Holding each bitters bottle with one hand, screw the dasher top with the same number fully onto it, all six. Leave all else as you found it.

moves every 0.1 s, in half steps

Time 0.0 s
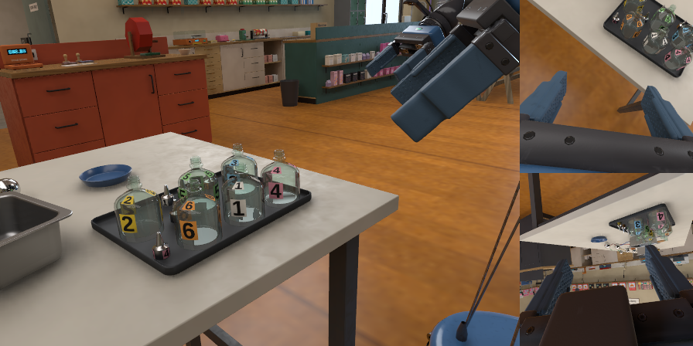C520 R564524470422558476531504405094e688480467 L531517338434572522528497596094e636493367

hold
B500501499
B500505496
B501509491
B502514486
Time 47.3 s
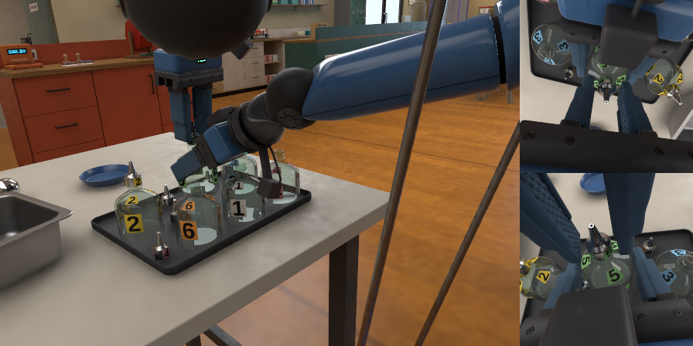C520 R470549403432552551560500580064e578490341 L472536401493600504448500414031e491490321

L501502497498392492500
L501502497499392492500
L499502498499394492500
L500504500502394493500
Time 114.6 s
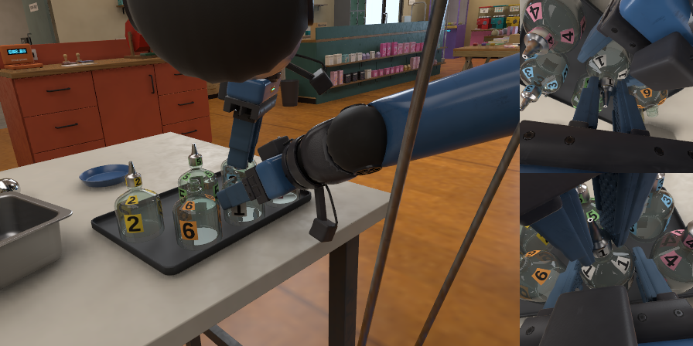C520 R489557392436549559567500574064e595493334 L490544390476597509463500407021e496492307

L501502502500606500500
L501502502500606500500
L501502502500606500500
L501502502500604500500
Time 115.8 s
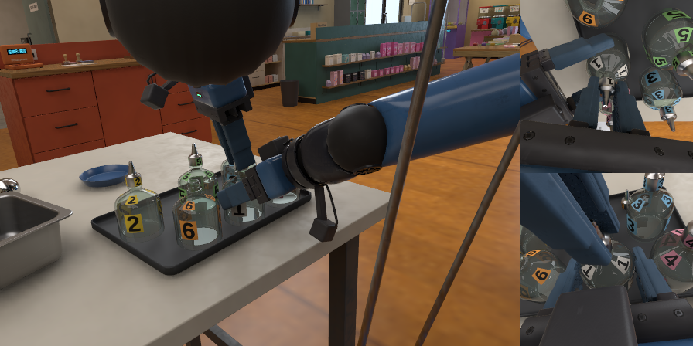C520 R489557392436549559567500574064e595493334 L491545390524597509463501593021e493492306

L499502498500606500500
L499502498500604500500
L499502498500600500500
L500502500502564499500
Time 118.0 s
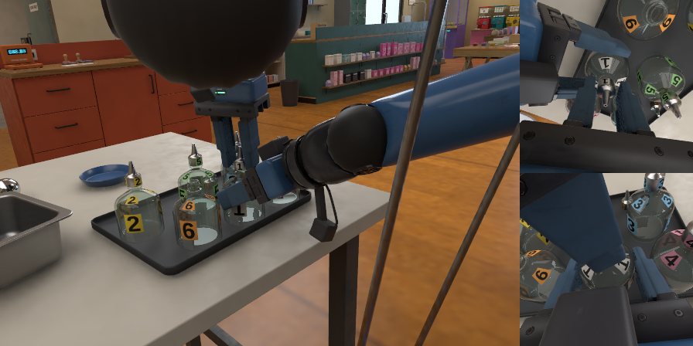C520 R489557392436549559567500574064e595493334 L491545391505599512406500533028e494493304

L500500500492388502500
L498500501492388501500
L497500499492386496500
L499500498492384496500
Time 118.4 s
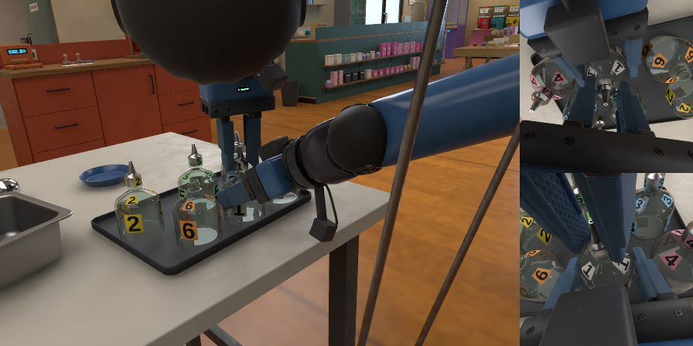C520 R489557392436549559567500574064e595493334 L490545391497600506414500449028e495492307

L500500500492384494500
L500500500494384494500
L500500500498384492500
L501502497498384494500
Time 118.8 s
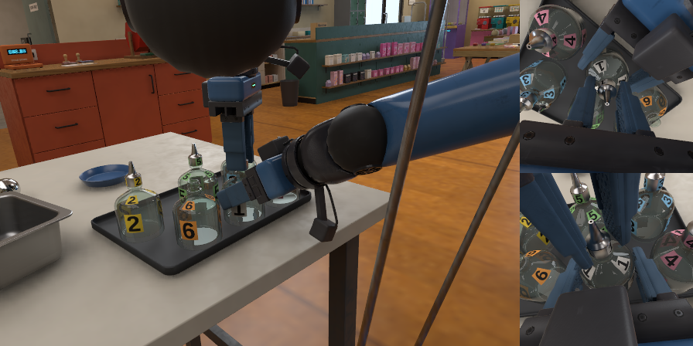C520 R489557392436549559567500574064e595493334 L490546390499600500485500401028e495492311

L499500498499382498500
L500498500500382500500
L500500500502384499500
L500500500502396499472
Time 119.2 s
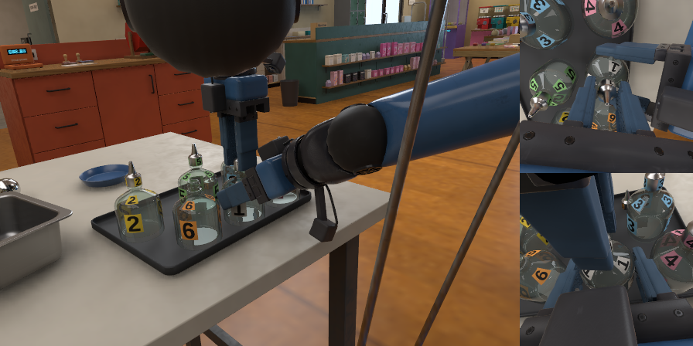C520 R489557392436549559567500574064e595493334 L490546390500600500567500426028e494492311

L502500499500438500500
hold
L500500500500498500500
hold
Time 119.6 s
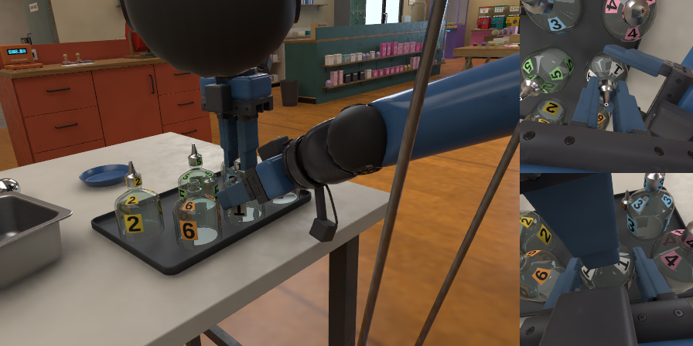C520 R489557392436549559567500574064e595493334 L491546390500600500579500439021e494492311

hold
L500500500500512500500
L500500500500554500500
L500500500500596500500
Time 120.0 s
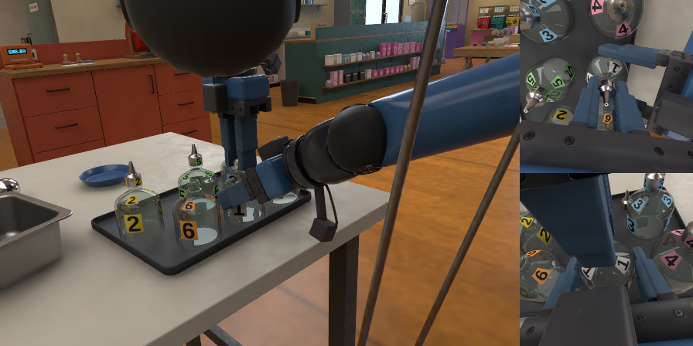C520 R489557392436549559567500574064e595493334 L491546390500600500559500419021e494492311

L498500501500614500500
L498500501500616500500
L500500500500616500500
L500500500500616500500
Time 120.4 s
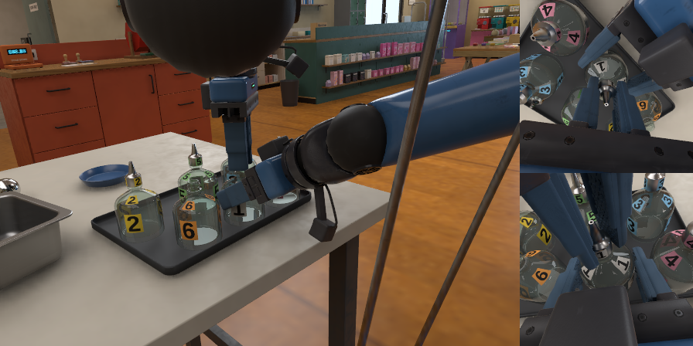C520 R489557392436549559567500574064e595493334 L490546390500600500474500403021e494492311

L500500500500616500500
L500500500500618500500
L500500500500618500500
L501500502500616500500
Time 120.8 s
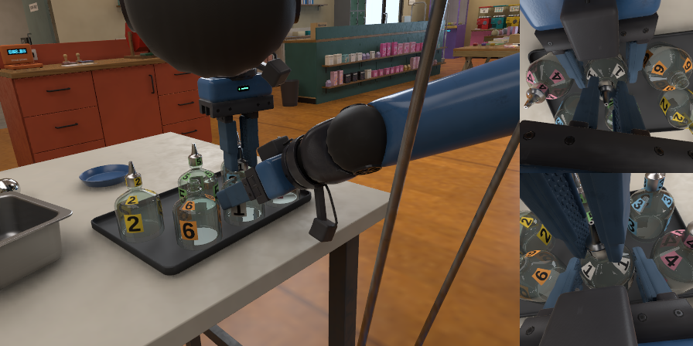C520 R489557392436549559567500574064e595493334 L490546390500600500408500460021e494492311

L501500502500616500500
L501500502500616500500
L500500500500616500500
L500500500500618500500
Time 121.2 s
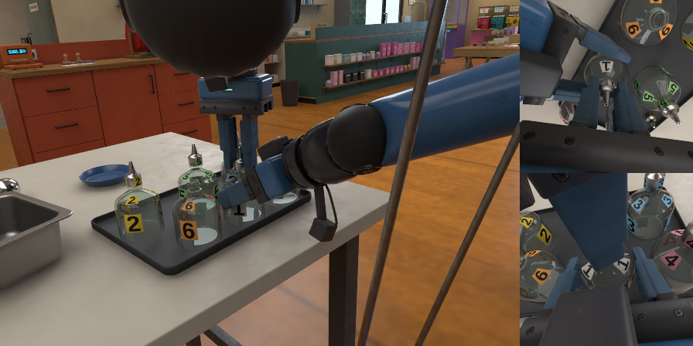C520 R489557392436549559567500574064e595493334 L490546390500600500411500546021e494492311

L500500500500618500500
L502500499500616500500
L502500499500616500500
L502500499500618500500
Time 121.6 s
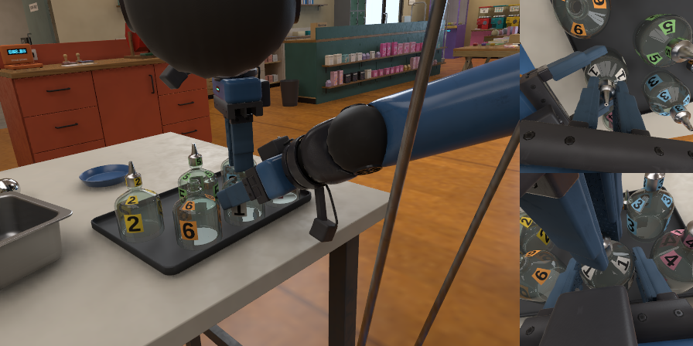C520 R489557392436549559567500574064e595493334 L491546390500600500481500598021e494492311

L500500500500616500500
L500500500500606500500
L500500500500562500500
L500500500500520500500
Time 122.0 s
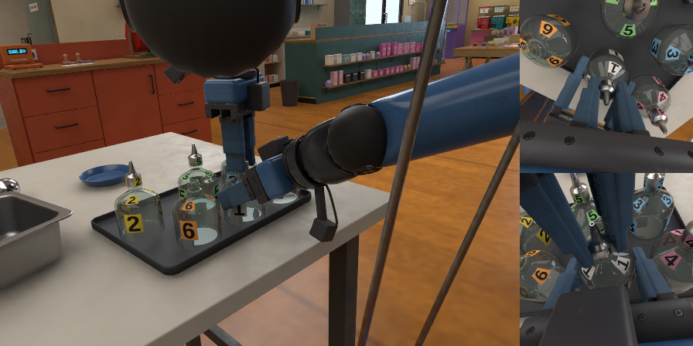C520 R489557392436549559567500574064e595493334 L491546390500600500540500592021e494492311

hold
hold
L500500500500500500510
L500500500500500500507
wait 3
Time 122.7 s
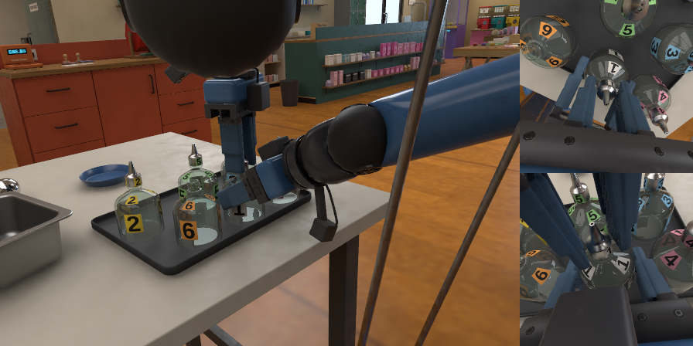C520 R489557392436549559567500574064e595493334 L491546390500600500541500591028e494492311

hold
L500500500500490500500
L500498500500450500500
L500498500500412500500
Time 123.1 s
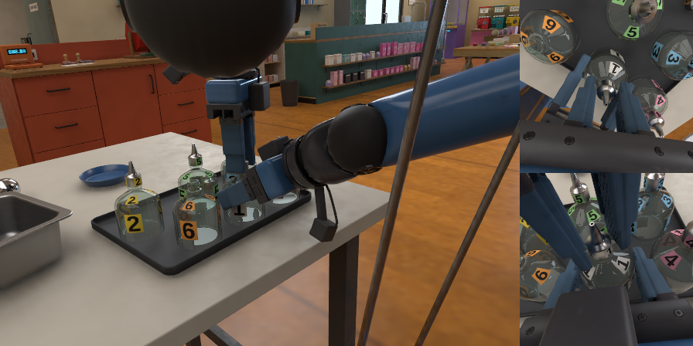C520 R489557392436549559567500574064e595493334 L491546390500600500525500597028e494492311

L500500500500396500500
L500500500500394500500
L500500500500394500500
L500500500500394500500
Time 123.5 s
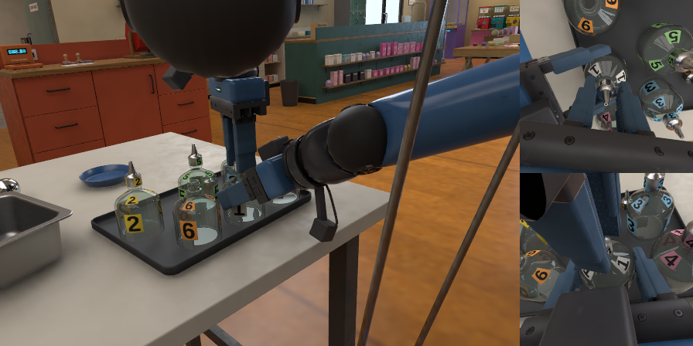C520 R489557392436549559567500574064e595493334 L491546390500600500448500585028e494492311

L500500500498394501500
L500500500500394500500
L500498500500394500500
L500500500500394500500
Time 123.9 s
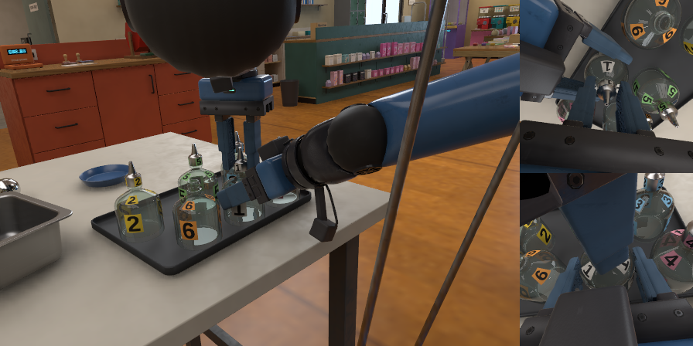C520 R489557392436549559567500574064e595493334 L491546390500600500402500520028e494492311

L498500501500394500500
L500500500500394500500
L500498500500394500500
L499498498500394500500
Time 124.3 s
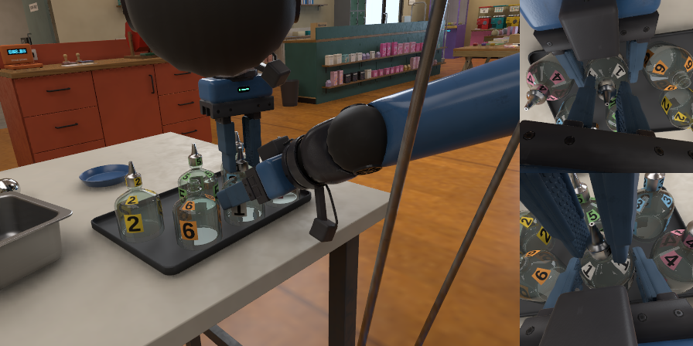C520 R489557392436549559567500574064e595493334 L491546391500600500418500443028e494492311

L499500498500394500500
L500500500500394500500
L500500500500394500500
L500500500500404500472
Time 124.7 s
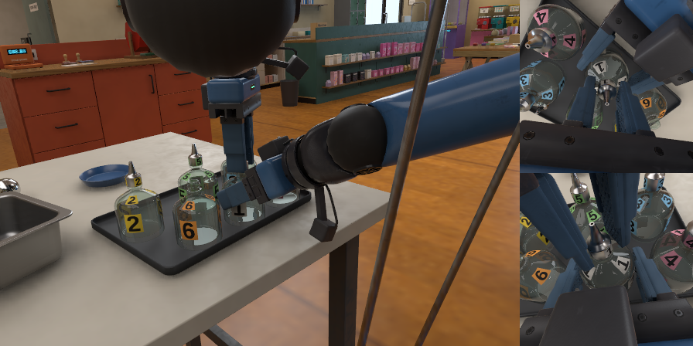C520 R489557392436549559567500574064e595493334 L490546390500600499486499401028e494492311

L500500500500444500500
L500500500500482500500
hold
L500500500502510499500
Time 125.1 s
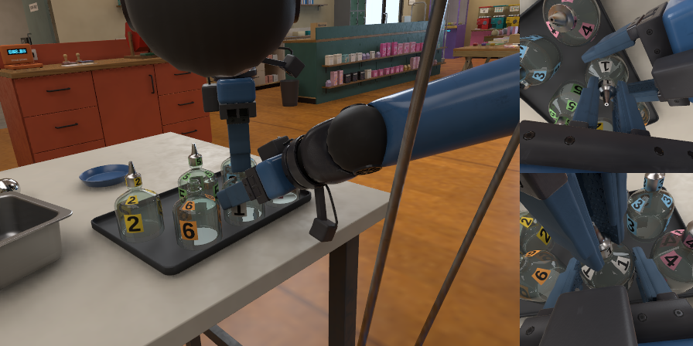C520 R489557392436549559567500574064e595493334 L490546390500600499511499401021e494492311

L500500500502550499500
L500500500500588500500
L500500500500604500500
L500500500500606500500
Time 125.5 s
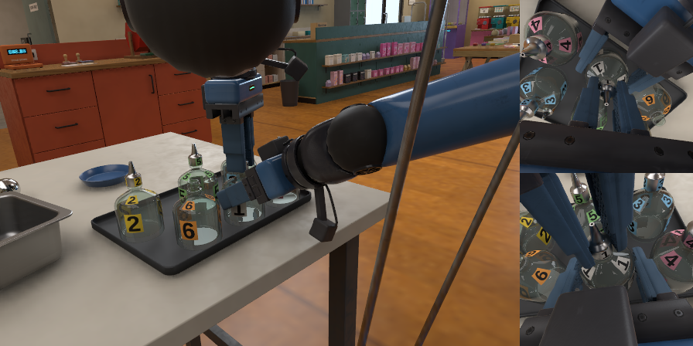C520 R489557392436549559567500574064e595493334 L490546390500600500456500410021e494492311

L500500500500606500500
L500500500500606500500
L500500500500608500500
L500500500500606500500
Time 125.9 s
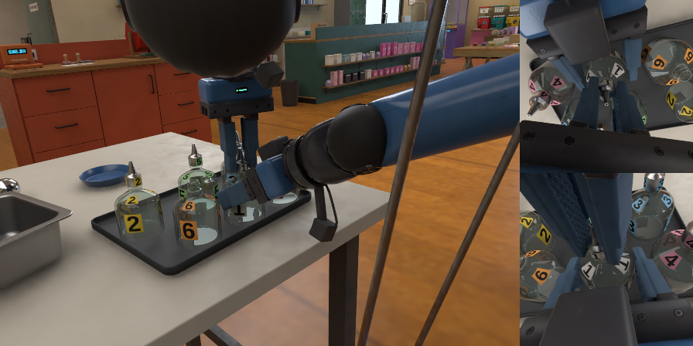C520 R489557392436549559567500574064e595493334 L490546390500600500404500470021e494492311

L500500500500606500500
L500500500500606500500
L500500500500608500500
L500500500500608500500
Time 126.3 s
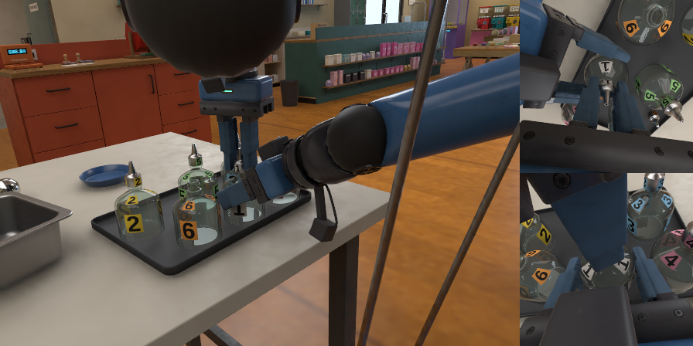C520 R489557392436549559567500574064e595493334 L491547390500600500413500550021e494492311

L500500500500606500500
L500500500500606500500
L500500500500606500500
L500500500500606500500
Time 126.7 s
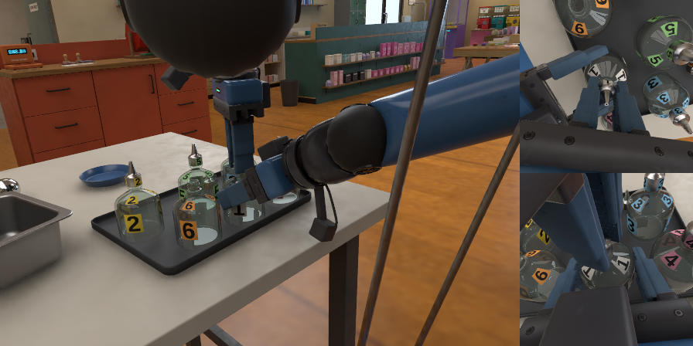C520 R489557392436549559567500574064e595493334 L491547390500600500476500597021e494492311

L500500500500606500500
L500500500500606500500
L500500500500606500500
L500500500500606500500
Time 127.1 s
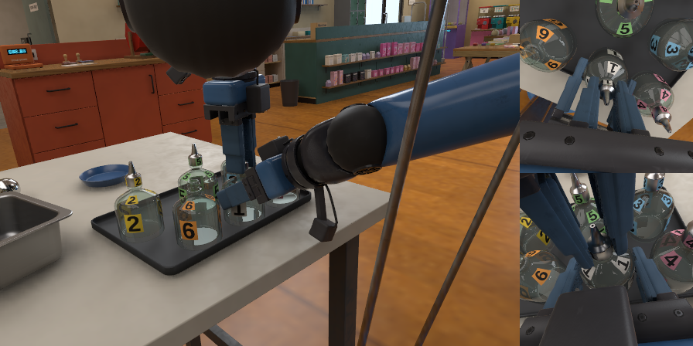C520 R489557392436549559567500574064e595493334 L491547390500600500554500584021e494492310

L500500500500608500500
L499500498500598500500
L499500498500558500500
hold
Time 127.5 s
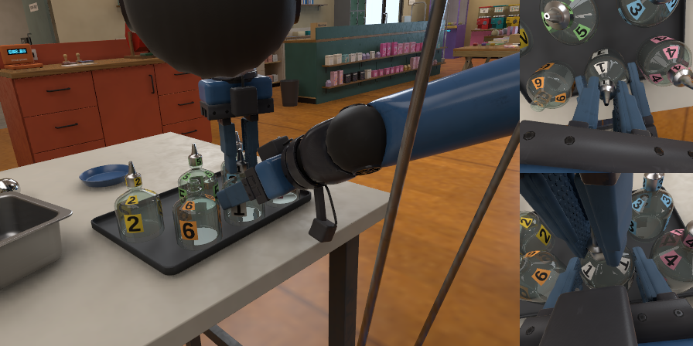C520 R489557392436549559568500573064e595493334 L491547390500600500594500534021e494492310

hold
R499500498500498500510 L500500500498502501511
R499500498500498500508
L500500500500502500500
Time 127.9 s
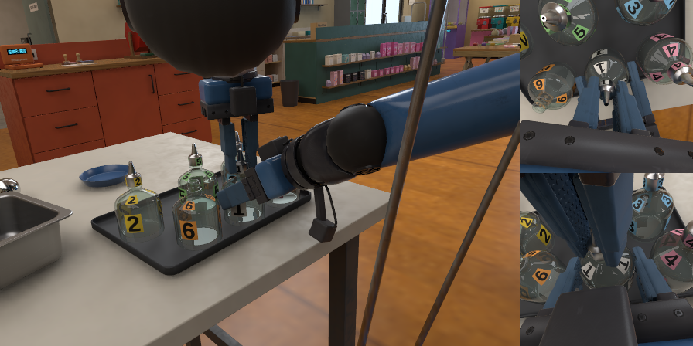C520 R489557392436549559568500574064e595493334 L491547390500600499594500533021e494492311

hold
R500498500
R515488487 L500482500500472500500
R538472467 L499454498500426500500
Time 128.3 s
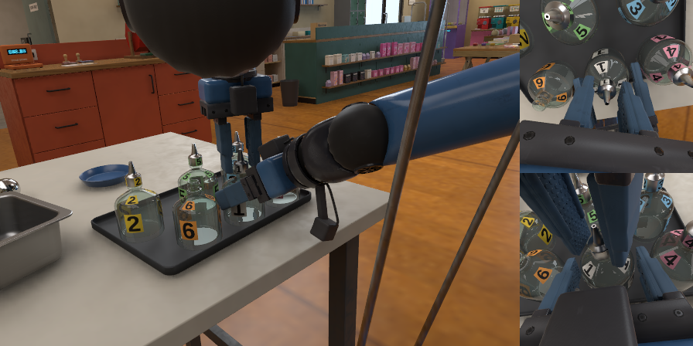C520 R490556390436549559567500574072e597493333 L490545390500600500591500541032e494492311

R540464455500490500500 L496450493500412500500
R525464454500478500500 L489468485500426500500
R512468458500470500500 L481482479500440500500
R504470461499468498500 L478486478498442501500
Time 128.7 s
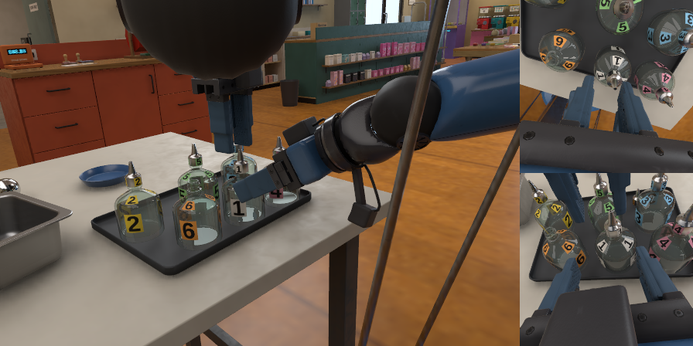C520 R497549380428550549556500583072e610492329 L488537387500600500554500584032e494492309

R484472463500466500500 L473490475498434501500
R459476465501466502500 L469496470500426500500
R448484470501466502500 L466500465500420500500
R450500481501468502500 L462504462500412500500
